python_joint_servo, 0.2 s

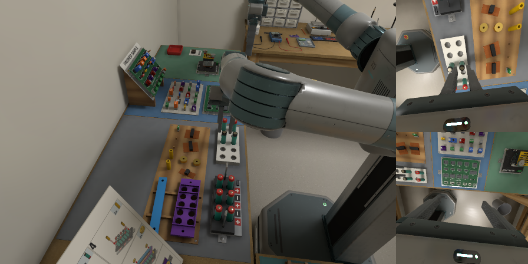R joints 114 59 -90 116 -70 103 -120, 493 -324 267, 0 0 -100, 0 -100 0, 128. L joints 105 16 -109 105 -80 72 -1, 543 5 80, 0 0 -100, 100 6 0, 28. Torso joints 654. Base. Camera 539 695 669, 11 -74 -67, -98 -17 3
right.servo_j([1.984, 1.026, -1.565, 2.033, -1.215, 1.791, -2.094])
right.gripper.move(0.128)
left.servo_j([1.826, 0.275, -1.906, 1.833, -1.397, 1.252, -0.016])
left.gripper.move(0.028)
torso.move(0.654)
base.move(0.000, 0.000, 0.000)

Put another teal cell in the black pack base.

left.servo_j([1.791, 0.269, -1.927, 1.831, -1.439, 1.227, -0.004])
